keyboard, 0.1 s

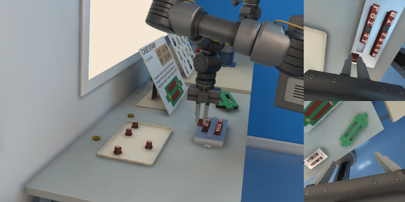R 431 229 1715, 0 100 0, 60 0 80, 110. L 210 485 1304, 0 100 -1, 98 0 -21, 15. Camera 561, 2 31 95, 100 -7 0

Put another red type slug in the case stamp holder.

L> d5 f6 w4 e1 x5
